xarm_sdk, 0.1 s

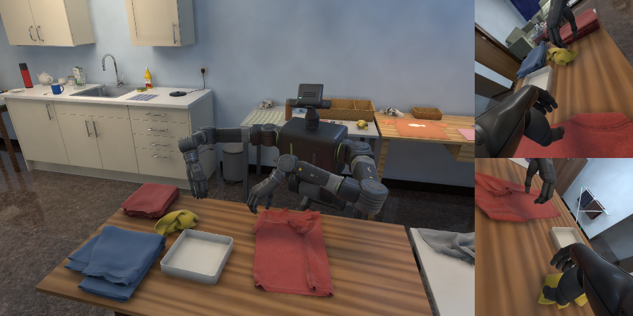R 507 -299 127, 0 0 -100, 50 87 0, 44, tips 15 17 124, 21 76 125, 4 76 125, -13 77 122, -27 79 109. L 460 -25 127, 0 0 -100, -71 71 0, 38, tips 15 -20 124, 21 -73 125, 4 -73 125, -13 -74 122, -28 -75 109. Base. Camera 1368 535 843, -73 -54 -42, -59 81 -2
right.set_servo_cartesian([507.3, -299.2, 127.1, 179.9, -0.2, 149.9])
right.set_gripper_position(385)
right.move_thumb(14.7, 17.5, 124.0)
right.move_index(21.3, 75.9, 125.4)
right.move_middle(4.1, 76.0, 125.1)
right.move_ring(-12.7, 76.8, 121.6)
right.move_little(-27.3, 78.8, 109.3)
left.set_servo_cartesian([459.6, -24.7, 127.4, 179.9, -0.1, -134.9])
left.set_gripper_position(336)
left.move_thumb(14.6, -20.1, 124.1)
left.move_index(21.1, -73.1, 125.1)
left.move_middle(3.7, -72.9, 125.2)
left.move_ring(-12.6, -74.0, 121.7)
left.move_little(-27.9, -75.3, 109.0)
base.move(0.0, 0.0, 0.0)

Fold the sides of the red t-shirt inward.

right.set_servo_cartesian([503.4, -291.8, 125.6, 179.9, -0.3, 151.4])
right.set_gripper_position(386)
right.move_thumb(14.8, 17.2, 124.0)
right.move_index(21.2, 76.4, 125.4)
right.move_middle(4.1, 75.6, 125.0)
right.move_ring(-12.6, 76.9, 121.6)
right.move_little(-27.2, 78.2, 109.3)
left.set_servo_cartesian([467.5, -19.8, 125.3, 179.9, -0.1, -134.9])
left.set_gripper_position(337)
left.move_thumb(14.7, -19.9, 124.1)
left.move_index(21.1, -73.2, 125.0)
left.move_ring(-12.6, -74.0, 121.6)
left.move_little(-27.8, -75.5, 109.0)
